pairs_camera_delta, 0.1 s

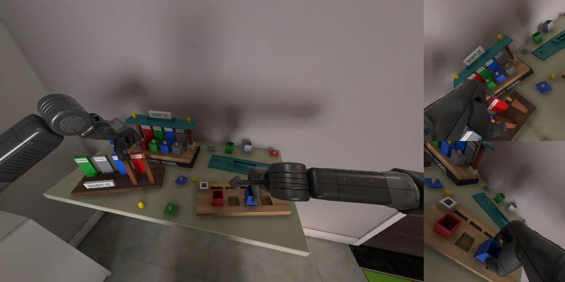R 139 177 487, 1 81 59, -2 -59 81, 21, tips 15 20 124, 15 69 126, 6 45 63, -10 42 56, -22 42 51. L -282 45 501, 0 82 58, -18 57 -80, 40, tips 15 -10 124, 15 -85 125, 7 -44 74, -10 -40 66, -22 -39 59. Base. Camera 499, 0 -81 -58

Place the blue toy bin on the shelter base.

R: position x=-1 y=+0 z=+2 rotation rx=+0.5 ry=+0.0 rz=-0.4 grip=-15 thumb thumb_x=+1 thumb_y=+11 thumb_z=-2 index index_x=+2 index_y=-11 index_z=-2 middle middle_x=+0 middle_y=+0 middle_z=+0 ring ring_x=+0 ring_y=+0 ring_z=+1 little little_x=+1 little_y=+0 little_z=+0 | L: position x=+0 y=+0 z=+0 thumb thumb_x=+0 thumb_y=+0 thumb_z=+0 index index_x=+0 index_y=+1 index_z=-1 middle middle_x=+0 middle_y=+0 middle_z=-1 ring ring_x=+0 ring_y=+0 ring_z=+0 little little_x=+0 little_y=+0 little_z=-1 | base forward=+0 left=+0 turn_left=+0.0
